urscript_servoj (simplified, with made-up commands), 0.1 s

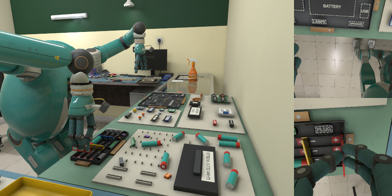R joints 122 103 -100 118 98 -78 129, 430 -386 58, -1 -5 -100, -1 -100 5, 0, tips 0 -8 145, 12 7 146, -12 7 146. L joints 105 104 -49 126 -62 102 -35, 367 313 203, 0 0 -100, 0 -100 0, 126, tips 0 75 145, 12 -74 147, -12 -74 147. Torso joints 374. Base. Camera 767 -859 327, -29 93 -24, 96 29 -2
right: servoj([2.1234, 1.7933, -1.7443, 2.0623, 1.7117, -1.3645, 2.2577])
right: rq_move(255)
right: set_thumb([0.000, -0.008, 0.145])
right: set_index([0.012, 0.007, 0.146])
right: set_middle([-0.012, 0.007, 0.146])
left: servoj([1.8347, 1.8065, -0.8602, 2.2064, -1.0871, 1.7722, -0.6194])
left: rq_move(0)
left: set_thumb([0.000, 0.075, 0.145])
left: set_index([0.012, -0.074, 0.147])
left: set_middle([-0.012, -0.074, 0.147])
set_torso([0.374])
set_base([0.000, 0.000, 0.0000])

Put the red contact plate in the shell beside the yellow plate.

right: servoj([2.1089, 1.7852, -1.7501, 2.0586, 1.7027, -1.3468, 2.2751])
right: set_thumb([0.000, 0.003, 0.140])
right: set_index([0.012, -0.003, 0.142])
right: set_middle([-0.012, -0.001, 0.143])
